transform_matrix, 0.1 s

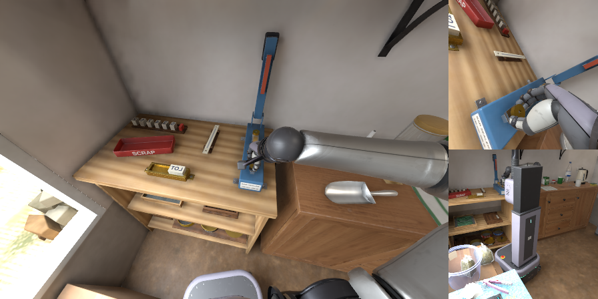R 423 -143 898, -1 0 -100, 100 2 -1, 21, tips 14 23 104, 20 56 105, 5 57 105, -9 35 48. Base. Head -7 46. Camera 130 -12 1282, 69 -8 -72, -12 -99 0
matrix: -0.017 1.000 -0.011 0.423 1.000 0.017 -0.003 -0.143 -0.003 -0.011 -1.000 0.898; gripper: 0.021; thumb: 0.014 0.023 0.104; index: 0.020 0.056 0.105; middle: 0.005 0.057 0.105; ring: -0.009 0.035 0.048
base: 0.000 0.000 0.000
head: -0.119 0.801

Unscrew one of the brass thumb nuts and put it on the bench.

matrix: -0.580 0.815 0.000 0.424 0.815 0.580 -0.002 -0.143 -0.001 -0.001 -1.000 0.898; gripper: 0.006; thumb: 0.012 0.038 0.100; index: 0.019 0.049 0.104; middle: 0.005 0.050 0.103; ring: -0.009 0.035 0.047
